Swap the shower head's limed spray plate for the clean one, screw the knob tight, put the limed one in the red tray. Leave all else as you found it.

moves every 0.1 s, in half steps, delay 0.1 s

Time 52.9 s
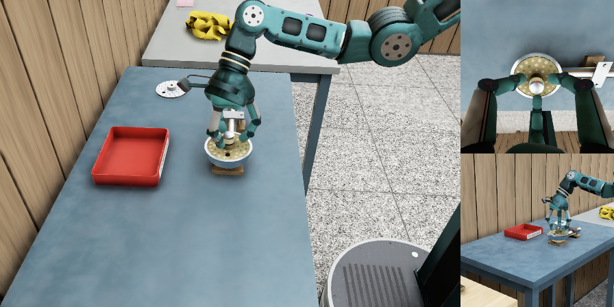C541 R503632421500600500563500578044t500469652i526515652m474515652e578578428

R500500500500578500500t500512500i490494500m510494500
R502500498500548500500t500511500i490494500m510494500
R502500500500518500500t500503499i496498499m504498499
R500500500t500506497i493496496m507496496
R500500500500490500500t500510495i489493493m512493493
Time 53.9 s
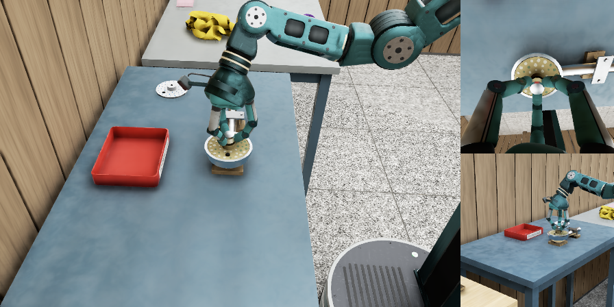C541 R503631421500600500556500583021t500481652i516509651m484509651e579579428

R500498502500412500500
R500498502500412500500
R500498500498424498500
R500496500500456498500
R500496500500486500500
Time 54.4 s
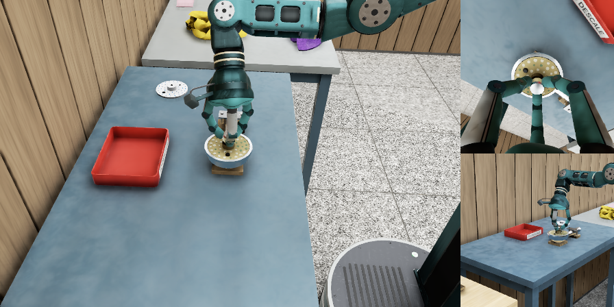C541 R503631421500600500484500599021t500481652i516509651m484509651e566563431

R502500502
hold
R500496500
R500482500i490493494m510493494
R501470494500504500500
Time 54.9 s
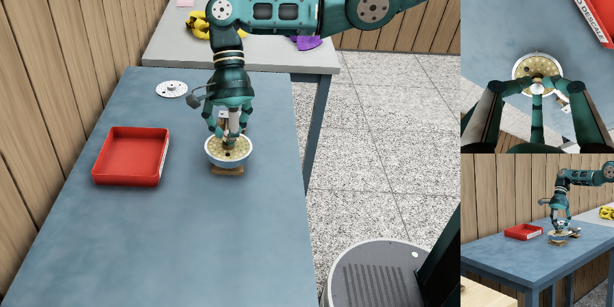C541 R503630421500600500482500598021t500481652i516509651m484509651e564561431

R504470476500518500500
R506476449500536500500i491493495m510493495
R507488419500556500500
R509500401500568500500t500510495i491493495m510493495
R511512397500572500500i491493495m510493495
